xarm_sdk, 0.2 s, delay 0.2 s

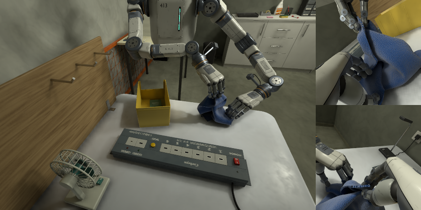R 352 267 870, -1 30 -95, 77 61 19, 2, tips 13 38 125, 21 53 125, 4 57 127, -13 48 122, -27 50 110. L 333 354 756, 19 -41 -89, -63 64 -43, 42, tips 15 -18 125, 21 -75 125, 4 -76 126, -13 -75 122, -28 -78 110. Camera 959 167 1259, -75 -22 -62, -25 97 -3
right.set_servo_cartesian([351.9, 267.2, 870.1, 168.9, -13.8, 131.4])
right.set_gripper_position(15)
right.move_thumb(13.4, 38.4, 124.6)
right.move_index(21.1, 53.5, 125.3)
right.move_middle(3.6, 56.7, 126.9)
right.move_ring(-12.8, 48.4, 121.9)
right.move_little(-27.1, 50.0, 109.6)
left.set_servo_cartesian([333.4, 354.4, 756.4, -154.1, -8.0, -139.3])
left.set_gripper_position(376)
left.move_thumb(14.7, -18.2, 124.8)
left.move_index(21.1, -75.4, 125.0)
left.move_middle(4.4, -76.0, 125.6)
left.move_ring(-12.7, -75.4, 122.1)
left.move_little(-27.5, -77.5, 109.6)

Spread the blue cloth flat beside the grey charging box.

right.set_servo_cartesian([351.9, 267.1, 870.2, 168.9, -13.8, 131.4])
right.set_gripper_position(0)
right.move_thumb(15.0, 43.6, 123.0)
right.move_index(20.5, 52.0, 124.8)
right.move_middle(3.9, 51.7, 124.6)
right.move_ring(-12.8, 48.2, 121.8)
right.move_little(-27.0, 50.0, 109.5)
left.set_servo_cartesian([333.9, 353.1, 746.7, -154.0, -7.9, -139.3])
left.move_thumb(15.0, -17.9, 124.6)
left.move_middle(4.4, -75.9, 125.6)
left.move_little(-27.2, -77.1, 109.7)
